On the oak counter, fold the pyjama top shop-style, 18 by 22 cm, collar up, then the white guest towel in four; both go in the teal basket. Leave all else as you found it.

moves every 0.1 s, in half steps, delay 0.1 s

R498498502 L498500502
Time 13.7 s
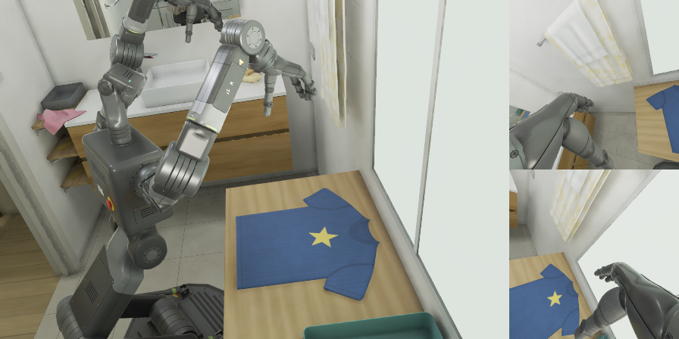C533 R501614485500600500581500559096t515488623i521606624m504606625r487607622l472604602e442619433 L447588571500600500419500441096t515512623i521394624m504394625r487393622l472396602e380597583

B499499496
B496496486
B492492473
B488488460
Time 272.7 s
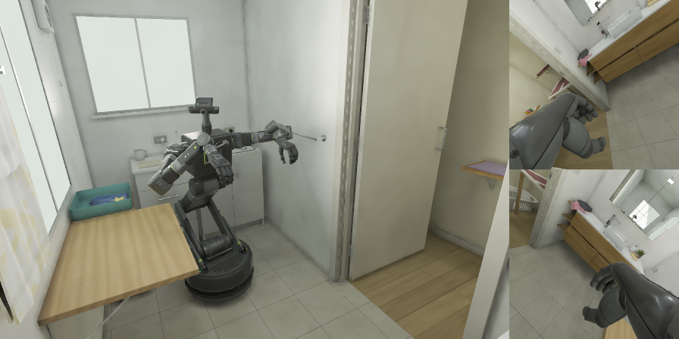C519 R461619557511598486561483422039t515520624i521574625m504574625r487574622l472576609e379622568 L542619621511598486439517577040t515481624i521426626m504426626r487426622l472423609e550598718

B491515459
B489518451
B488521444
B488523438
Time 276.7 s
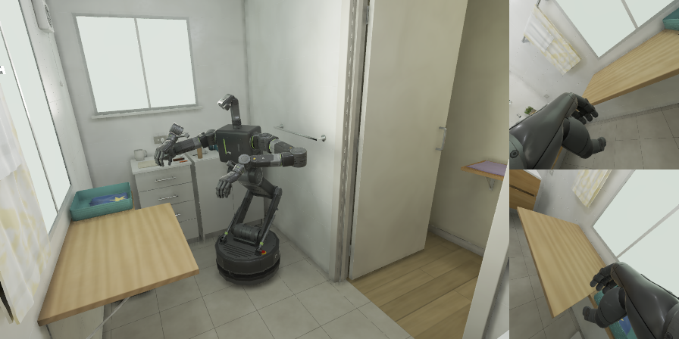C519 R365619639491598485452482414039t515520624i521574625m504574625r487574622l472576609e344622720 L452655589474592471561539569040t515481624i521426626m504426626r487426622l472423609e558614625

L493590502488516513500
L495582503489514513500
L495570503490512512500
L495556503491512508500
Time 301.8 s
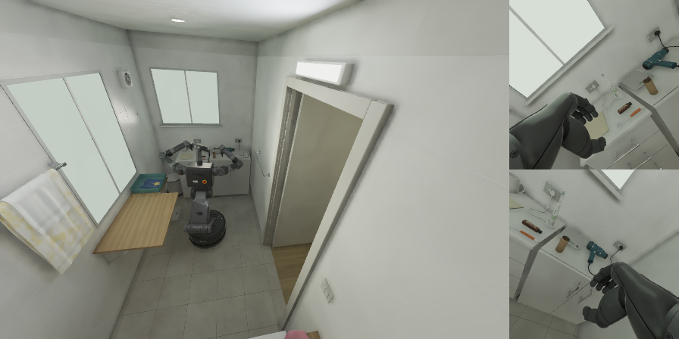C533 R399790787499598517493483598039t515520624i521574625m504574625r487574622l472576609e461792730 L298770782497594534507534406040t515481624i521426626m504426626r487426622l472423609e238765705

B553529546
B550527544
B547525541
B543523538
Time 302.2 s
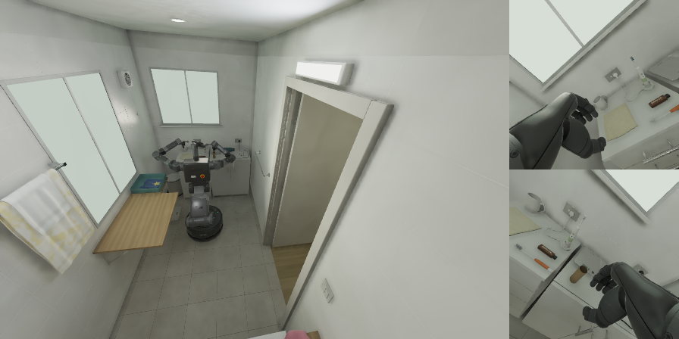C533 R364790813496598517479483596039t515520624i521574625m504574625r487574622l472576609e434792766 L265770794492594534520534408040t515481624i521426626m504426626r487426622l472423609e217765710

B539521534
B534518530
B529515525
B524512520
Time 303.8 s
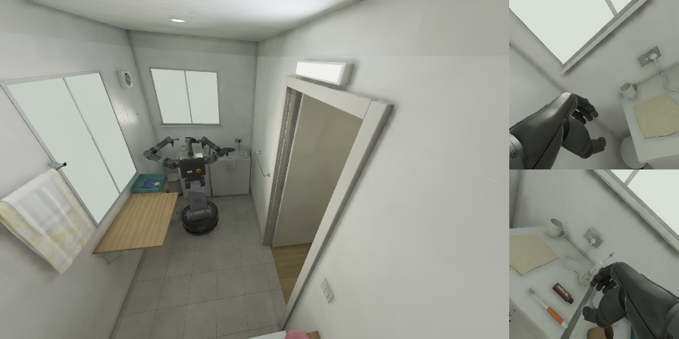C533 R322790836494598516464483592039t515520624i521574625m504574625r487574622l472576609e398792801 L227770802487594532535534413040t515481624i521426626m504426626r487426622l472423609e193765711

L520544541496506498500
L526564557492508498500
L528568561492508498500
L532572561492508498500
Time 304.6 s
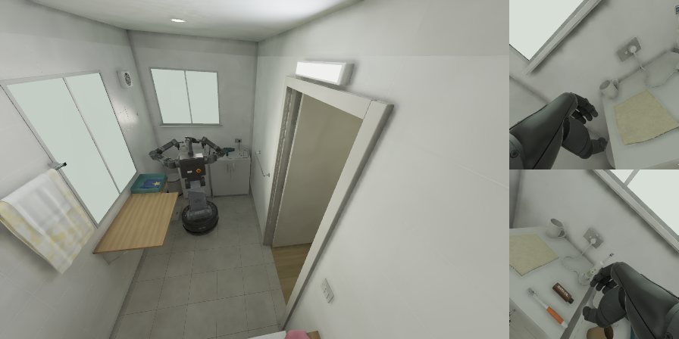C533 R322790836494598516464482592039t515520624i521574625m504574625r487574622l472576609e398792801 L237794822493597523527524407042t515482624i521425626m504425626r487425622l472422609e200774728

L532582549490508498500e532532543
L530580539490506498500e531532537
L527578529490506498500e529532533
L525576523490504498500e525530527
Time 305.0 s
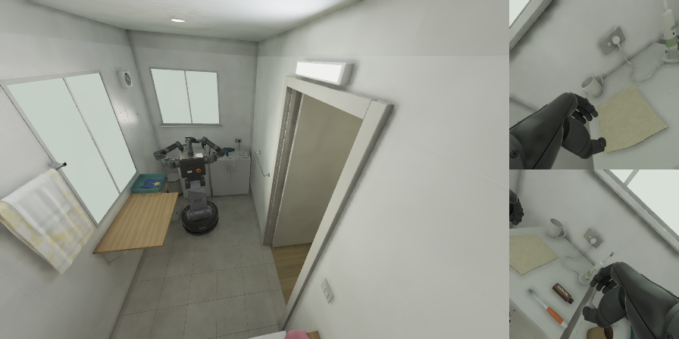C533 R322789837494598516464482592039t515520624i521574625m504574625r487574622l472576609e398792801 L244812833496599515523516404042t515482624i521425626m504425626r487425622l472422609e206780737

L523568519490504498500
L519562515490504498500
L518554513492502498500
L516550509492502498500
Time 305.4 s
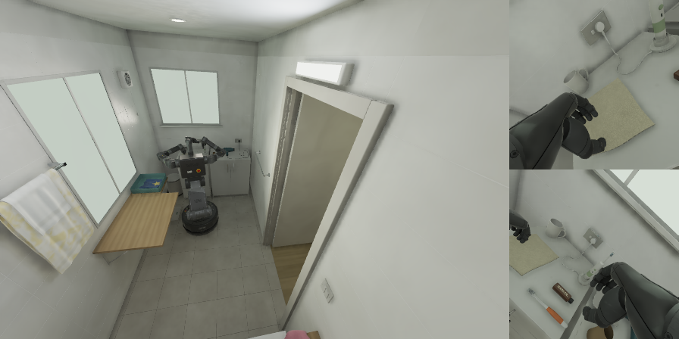C533 R322790837494598516464482592039t515520624i521574625m504574625r487574622l472576609e398792801 L249827837498600507519508402042t515482624i521425626m504425626r487425622l472422609e212786742

R500498498 L514544507492502498500
L510538502494502498500
L506528502496500500500
L504516500496500500500
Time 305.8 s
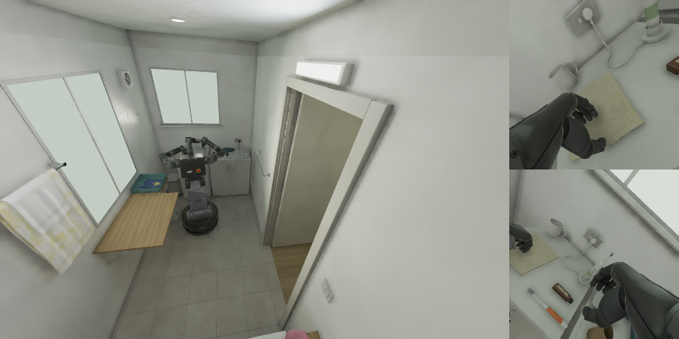C533 R322790837493598516464482592039t515520624i521574625m504574625r487574622l472576609e398792801 L252837839500600502518502402042t515482624i521425626m504425626r487425622l472422609e216790745

L502504498
hold
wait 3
L498498498
hold
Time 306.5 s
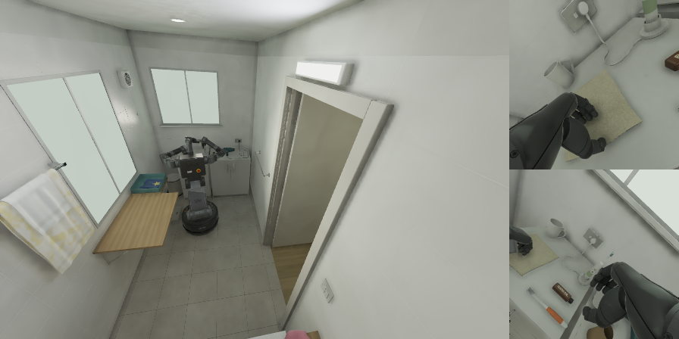C533 R322790837493598516464482592039t515520624i521574625m504574625r487574622l472576609e398792801 L253840839500600500518500402042t515482624i521425626m504425626r487425622l472422609e217791746

L498498498
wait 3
L500500498
L500504498
L500506498
L500504498
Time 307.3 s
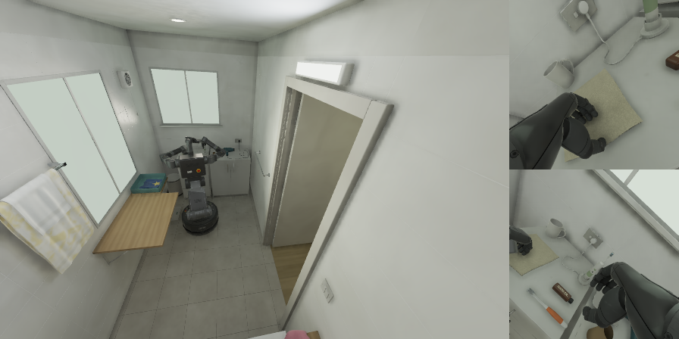C533 R322790837493598516464482592039t515520624i521574625m504574625r487574622l472576609e398792801 L252841839500600500518500402042t515482624i521425626m504425626r487425622l472422609e217792746

L500504498
L500504498
L500506498
hold
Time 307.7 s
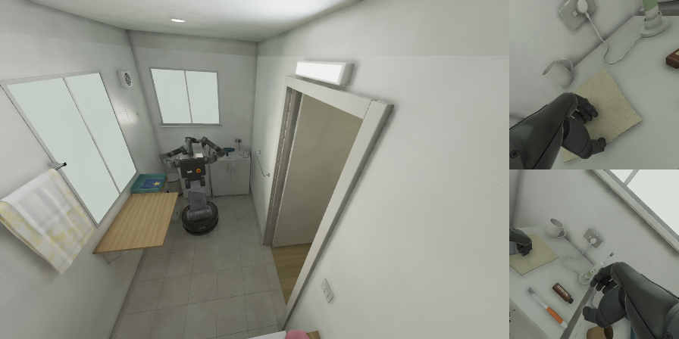C533 R322789837493598516464482592039t515520624i521574625m504574625r487574622l472576609e398792801 L252842839500600500518500402042t515482624i521425626m504425625r487425622l472422609e217792746

L500508496
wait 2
Lt500499500i500501500m500501500r500504500l500505500
L500506494t501488498i500506499m500503499
Lt502476494i500513497m500507498r500505500l500506500
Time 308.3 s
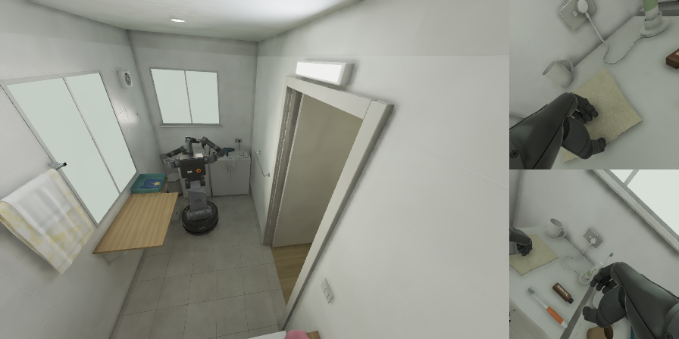C533 R322790836493598516464482592039t515520624i521574625m504574625r487574622l472576609e398792801 L252842839500600500518500402042t515482624i521425625m504425625r487426622l472423609e217793746

L500506492t503467490i500518496m500509498r500504500
Lt502475491i500515496m500509498r500505500l500504500
L500502492t501486495i500510498m500508499r500506500l500505500
L500502492t500499501i500504500m500505500r500506500l500507500
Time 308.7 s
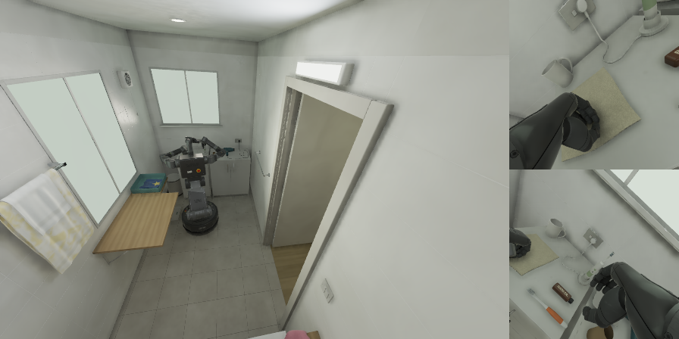C533 R322790837493598516464483592039t515520624i521574625m504574625r487574622l472576609e398792801 L252842839500600500518500402000t517452616i521442622m504434623r487432622l472429609e216793745

L500500492t501495499i499508498m500505500r500505500l500506500
L500502492t500497500i499507499r500505500l500505500
Lt501491496i500510497m500505499r500504500l500504500
L500502494t501497499i500507498m500502500r500504500l501504500
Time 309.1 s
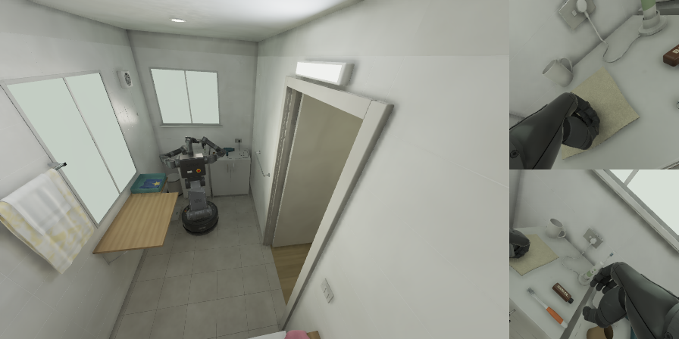C533 R322789837493598516464482592039t515520624i521574625m504574625r487574622l472576609e398792801 L253842838500600500518500402000t517451618i520442623m504441623r487439622l472437609e216793745

Lt500504503i500504500m500500502r500503500l501503500
L500502496500500500500t499513505i500499501m500497502r500503500l500503500
L500504496t499512505m500497502
Lt500503501i500502500m500501500r500502500l500502500
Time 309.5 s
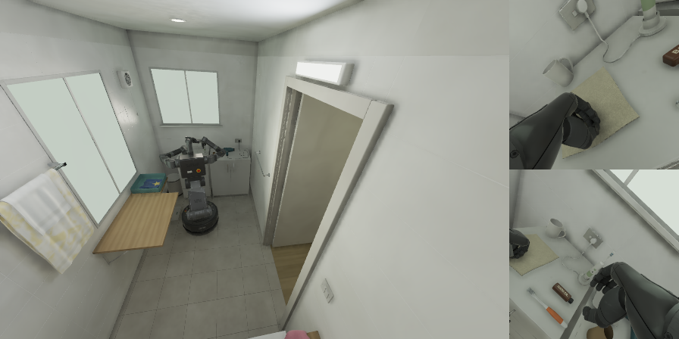C533 R322790837493598516464482592039t515520624i521574625m504574625r487574622l472576609e398792801 L253842837500600500518500402000t516455620i521443624m504442624r487443622l473441610e216793745

Lt502486495i500508498m500504499
Lt503474488i499514495m501507497
Li499513495m501506498
Li499513495m500504499r500502500l500501500
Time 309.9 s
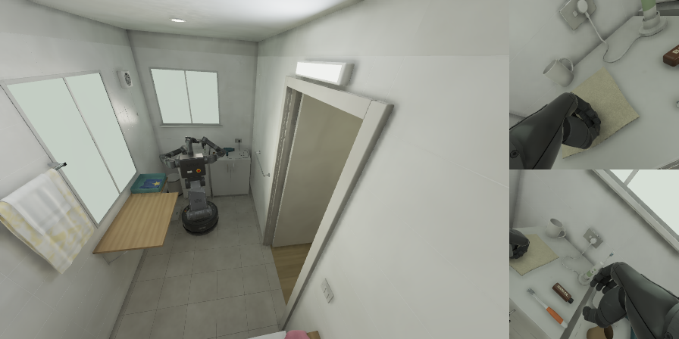C533 R322790837493598516464482592039t515520624i521574625m504574625r487574622l472576609e398792801 L252842837500600501518501402000t516453620i521445624m504445623r487445622l472443610e216793745

Lm500504499l500502500
Lt500510505i500499501m499498502r500504499l500503500
Lt500507505i500502501m500501502l500503500
Rt500503500i500497500m500497500r500497500l500498500 L500502496t500514504i500495501m500494502r500492500l500494500
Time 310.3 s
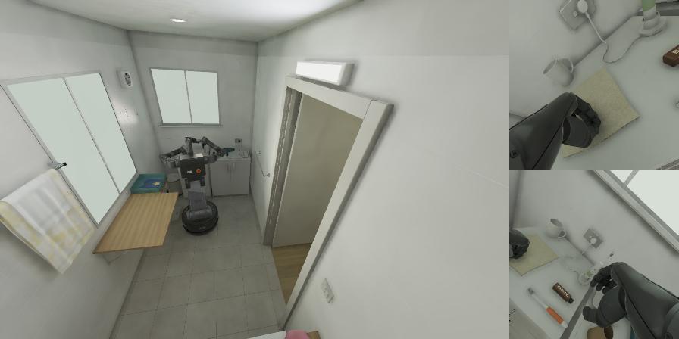C533 R322790836493598516464482592039t515520624i521574625m504574625r487574622l472576609e398792801 L252842837500600501518501402000t515455622i521445624m504446624r487448622l472446610e216793745

R496494500502500500500t500505500i500495500m500495500r500495500l500496500 L500494496t500511502i500491501m500492501r501492500l499490500
R492490502504500502500t500505500i500495500m500495500r500495500 L500482496t500507501i500495501m500496500r500495500l500495500
R488484502508500502500t500505500i500495500m500495500r500495500l500496500 L500466498t500509500i500493500m500495500r500494500l500494500
R488482502510500504500t500504500i500496500m500495500r500496500l500496500 L500456496502500500500t500503500i500499500m500498500r500496500l501497500
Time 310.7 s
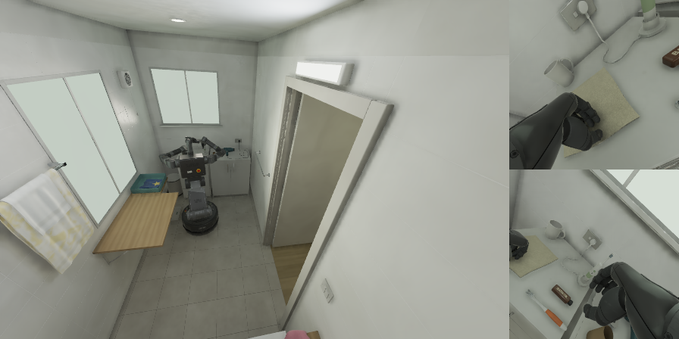C533 R321789837493598518464481591030t515525624i521569625m504569625r487569622l472573609e398792801 L252840837500600500518500402012t515466625i521439626m504440625r488441621l472439610e215792745

R486482501510500504500t501507498i500496499m501498499l500496500 L502446494504500500500t500505500i500496500m500495500r500494500l501494500
R484482503512500504500t500501500i500498500m500498500l500498500 L502440494506500502500i500498500r500496500
R484480503514500505500t500505499i500497500m500498500l500499500 L496430490508498502500
R484480503514500507500t501511497i500494498m500496499 L493426486510498502500e482466487
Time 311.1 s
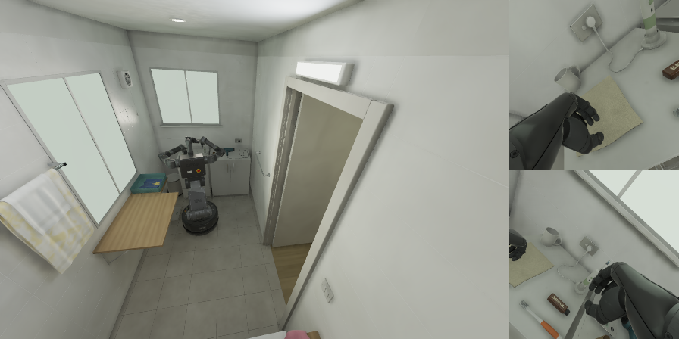C533 R318785839490596526465472589021t515529624i521565625m504566625r487566622l472569610e396791802 L253829836499600503518504402021t515471624i521435626m504435625r487435621l473433610e214788744

R482478503516500507500t500499501i500501500m500501500 L487416475516496503500
R482480503518500507500m500502501 L481410467522494505500
R482480503518500507500m500502501 L474408459526492507500
R484480503518500507500 L470404453530490507500
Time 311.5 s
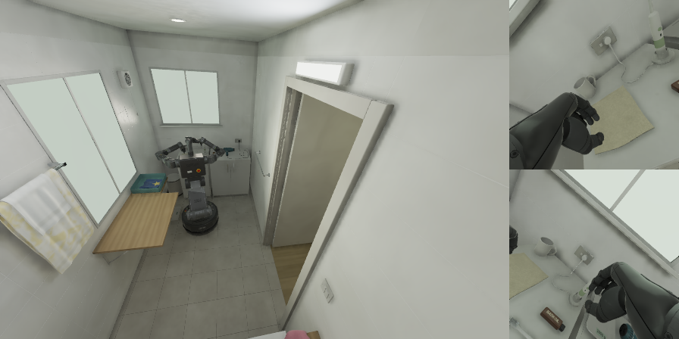C533 R314781840486592537466461585020t515530624i521565625m504566625r487566622l472569610e395791802 L249811832496599516522517404022t515472624i521435625m504435625r487434621l473432610e209782740

R484480503520500509500 L466402447534488509500e458474444
R486482503520500509500t500499500 L464404445536488509500e462474444
R486484503518500507500 L464406445536488511500
R488486504516500507500 L464414447534488511500
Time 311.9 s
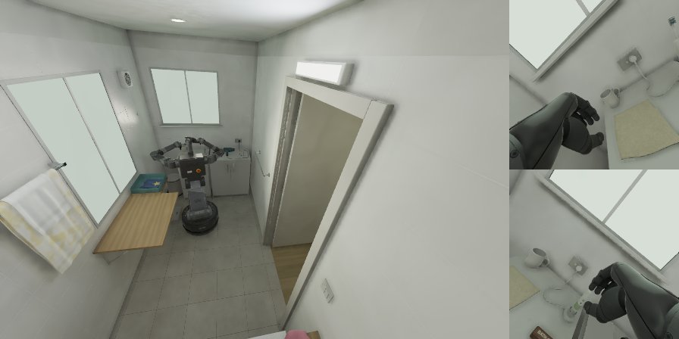C533 R311777842481585549469448579022t515529625i521565625m504566625r487566622l472568610e394792802 L242791822488591539527541413022t515472624i521435625m504435625r487434621l473432610e200777728

R490486502516500507500 L468420451532490511500
R492488502514500507500 L474434459526492511500
L485458473516494507500
hold
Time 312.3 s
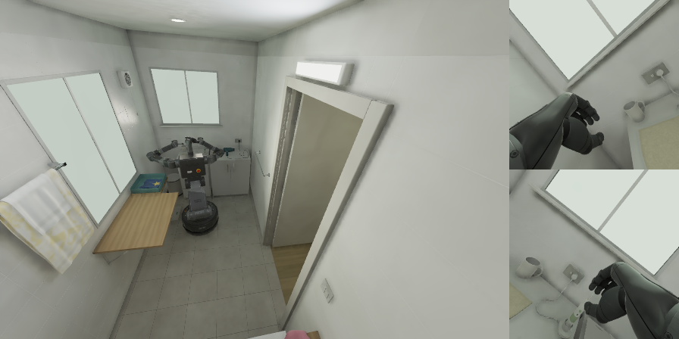C533 R308775843477579557471439574022t515528625i521565625m504566625r487566622l472568610e393794802 L235776813478580556529560426022t515472624i521435625m504435625r487434621l473432610e195775719

hold
hold
hold
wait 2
L502498498
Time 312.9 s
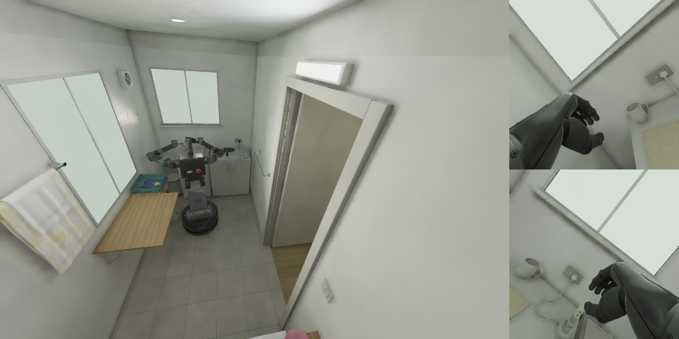C533 R308775843477579557471439574022t515528625i521565625m504566625r487566622l472568610e393794802 L235775813477579557529561427022t515472624i521435625m504435625r487434621l473432610e195774718

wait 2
L502498498 B499500500
B495499498
B490498497
R504496494502500500500 B484497495
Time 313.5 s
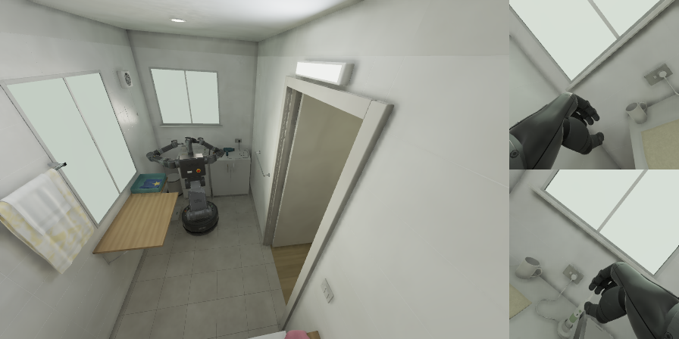C533 R309775843478579557471439574022t515528625i521565625m504566625r487566622l472568610e394794801 L235776813478579557529561426022t515472624i521435625m504435625r487434621l473432610e195774717

B479496493
B474496491
B469495490
B464494489
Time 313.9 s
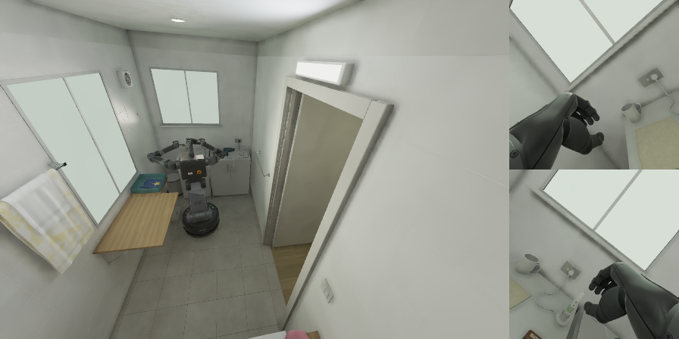C533 R318775834479579558473438574022t515528625i521565625m504566625r487566622l472568610e401794792 L243775806479579557528561426022t515472624i521435625m504435625r487434621l473432610e200774712

B459493487
R502496496 B455492485
B451492484
B447491483
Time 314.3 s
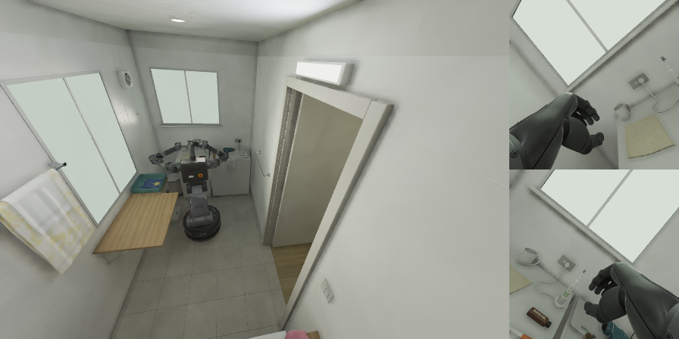C533 R332775818481579559476438575022t515528625i521565625m504566625r487566622l472568610e413794774 L257775793481579558525561425022t515472624i521435625m504435625r487434621l473432610e209774702

B443491482
B440490480
B438490480
B435489479
